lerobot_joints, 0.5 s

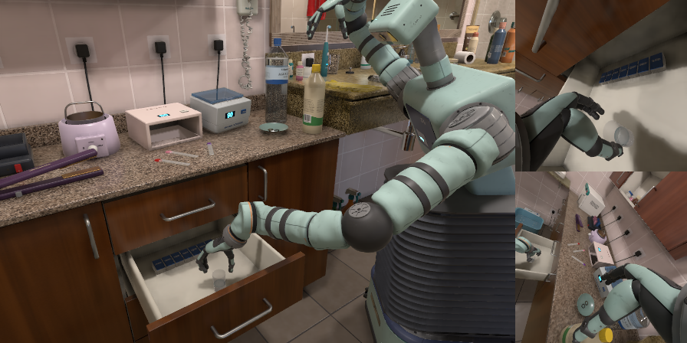R joints 161 71 -66 109 -128 141 -159, 457 -127 646, 0 0 -100, 100 0 0, 81, tips 13 -10 103, 18 89 104, 3 90 105. L joints 78 49 -61 71 54 -56 67, 738 214 73, 0 -1 -100, -100 2 0, 55, tips 13 -5 105, 17 -72 105, 3 -72 105. Torso joints 22. Camera 561 899 673, 9 -91 -41, -100 -10 -1
{"right_j1.pos": 161.1, "right_j2.pos": 71.5, "right_j3.pos": -65.8, "right_j4.pos": 108.9, "right_j5.pos": -128.2, "right_j6.pos": 140.6, "right_j7.pos": -159.3, "right_grip.pos": 100, "right_thumb_x.pos": 12.6, "right_thumb_y.pos": -10.3, "right_thumb_z.pos": 103.3, "right_index_x.pos": 17.8, "right_index_y.pos": 89.0, "right_index_z.pos": 104.3, "right_middle_x.pos": 3.4, "right_middle_y.pos": 89.6, "right_middle_z.pos": 105.3, "left_j1.pos": 77.6, "left_j2.pos": 48.8, "left_j3.pos": -60.6, "left_j4.pos": 71.5, "left_j5.pos": 53.6, "left_j6.pos": -55.5, "left_j7.pos": 67.4, "left_grip.pos": 68, "left_thumb_x.pos": 13.1, "left_thumb_y.pos": -5.0, "left_thumb_z.pos": 104.7, "left_index_x.pos": 17.5, "left_index_y.pos": -72.5, "left_index_z.pos": 105.4, "left_middle_x.pos": 3.1, "left_middle_y.pos": -72.4, "left_middle_z.pos": 104.9, "t1.pos": 22.3}

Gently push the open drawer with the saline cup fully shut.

{"right_j1.pos": 161.1, "right_j2.pos": 71.5, "right_j3.pos": -65.8, "right_j4.pos": 108.9, "right_j5.pos": -128.2, "right_j6.pos": 140.6, "right_j7.pos": -159.3, "right_grip.pos": 100, "right_thumb_x.pos": 12.6, "right_thumb_y.pos": -10.3, "right_thumb_z.pos": 103.3, "right_index_x.pos": 17.8, "right_index_y.pos": 89.0, "right_index_z.pos": 104.3, "right_middle_x.pos": 3.4, "right_middle_y.pos": 89.6, "right_middle_z.pos": 105.3, "left_j1.pos": 75.2, "left_j2.pos": 56.8, "left_j3.pos": -58.0, "left_j4.pos": 88.9, "left_j5.pos": 48.8, "left_j6.pos": -66.5, "left_j7.pos": 78.4, "left_grip.pos": 68, "left_thumb_x.pos": 13.2, "left_thumb_y.pos": -5.1, "left_thumb_z.pos": 104.7, "left_index_x.pos": 17.4, "left_index_y.pos": -72.4, "left_index_z.pos": 105.4, "left_middle_x.pos": 3.2, "left_middle_y.pos": -72.4, "left_middle_z.pos": 104.9, "t1.pos": 22.3}
